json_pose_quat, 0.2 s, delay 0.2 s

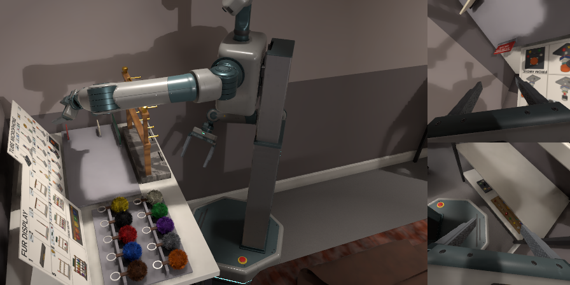R 261 -65 641, 24 54 -80, 96 -22 14, 128. L 844 174 954, 78 -29 -56, -5 86 -51, 96. Base. Camera -170 1527 1828, 17 -82 -54, -97 -23 5
{"right": {"position": [0.261, -0.065, 0.641], "rotation": [0.138, -0.729, -0.608, -0.282], "gripper": 0.128}, "left": {"position": [0.844, 0.174, 0.954], "rotation": [0.410, -0.135, 0.872, -0.232], "gripper": 0.096}, "base": [0.000, 0.000, 0.000]}

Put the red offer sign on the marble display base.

{"right": {"rotation": [0.139, -0.729, -0.608, -0.282]}, "left": {"position": [0.840, 0.156, 0.880], "rotation": [0.273, -0.216, 0.936, -0.058]}}
